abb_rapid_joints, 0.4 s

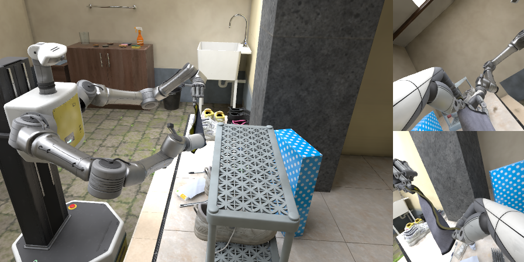R joints 75 44 -86 101 15 -13 132, 665 100 329, -14 82 -56, 96 25 13, 0, tips 17 42 135, 18 56 136, 7 48 68, -11 47 60. L joints 50 51 -7 87 129 -76 -44, 656 214 470, 3 -72 -69, -8 69 -72, 0, tips 17 -41 135, 18 -55 135, 7 -48 68, -11 -46 60. Torso joints 481. Camera 750 -1083 972, -6 89 -45, 100 7 2
T_ROB_R: MoveAbsJ [74.5,44.4,-85.6,100.9,14.9,-13.0,131.8], vmax, fine, tool0;
T_ROB_R: g_MoveTo 0.0;
T_ROB_R: Set_thumb [17.0,41.9,135.1];
T_ROB_R: Set_index [18.1,55.9,135.8];
T_ROB_R: Set_middle [6.7,48.4,68.0];
T_ROB_R: Set_ring [-10.7,47.0,60.3];
T_ROB_L: MoveAbsJ [49.9,51.3,-6.9,87.0,129.1,-76.0,-44.4], vmax, fine, tool0;
T_ROB_L: g_MoveTo 0.0;
T_ROB_L: Set_thumb [16.8,-40.7,134.9];
T_ROB_L: Set_index [18.1,-54.6,135.4];
T_ROB_L: Set_middle [6.6,-48.3,67.9];
T_ROB_L: Set_ring [-10.8,-46.3,60.1];
Set_torso [481.2];

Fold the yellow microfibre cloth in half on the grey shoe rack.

T_ROB_R: MoveAbsJ [87.2,54.8,-94.6,113.0,14.3,-26.1,131.6], vmax, fine, tool0;
T_ROB_R: g_MoveTo 0.6;
T_ROB_R: Set_thumb [22.0,79.5,117.2];
T_ROB_R: Set_index [25.7,20.9,116.0];
T_ROB_R: Set_middle [6.7,48.1,68.0];
T_ROB_R: Set_ring [-10.7,47.0,60.4];
T_ROB_L: MoveAbsJ [47.4,57.8,-12.9,104.9,114.8,-54.1,-25.9], vmax, fine, tool0;
T_ROB_L: Set_thumb [21.7,-76.4,117.6];
T_ROB_L: Set_index [25.0,-21.5,116.6];
T_ROB_L: Set_middle [6.6,-47.9,68.3];
T_ROB_L: Set_ring [-10.8,-45.5,60.8];
Set_torso [482.1];
